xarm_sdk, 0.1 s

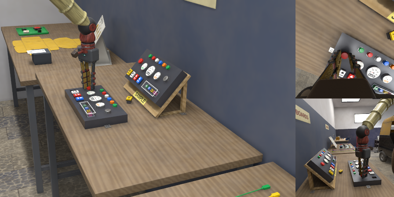R 707 40 923, 0 0 -100, 18 -98 0, 25. Camera -248 -1361 1545, 64 67 -38, 73 -68 2
arm.set_servo_cartesian([706.6, 39.9, 923.0, -179.9, -0.3, 10.4])
arm.set_gripper_position(163)

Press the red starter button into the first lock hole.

arm.set_servo_cartesian([705.7, 39.3, 913.8, -180.0, -0.2, 10.3])
arm.set_gripper_position(0)
